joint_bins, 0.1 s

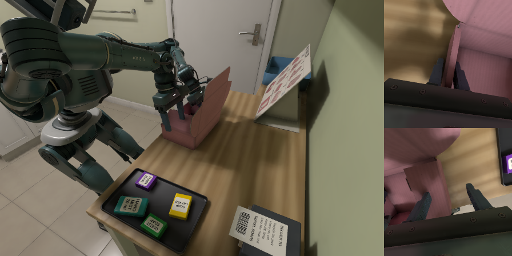R joints 125 19 -120 103 109 -69 91, 451 -72 119, 16 -7 -98, -31 -95 1, 74. L joints 84 47 -95 110 54 -60 55, 538 151 25, 55 -17 -82, -30 -95 0, 21. Torso joints 285. Base. Camera 643 -589 509, -20 77 -61, 97 23 -2

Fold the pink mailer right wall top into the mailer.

127 119 122 131 112 135 145 163 128 128 128 128 128 128 128 48 128 128 128 128
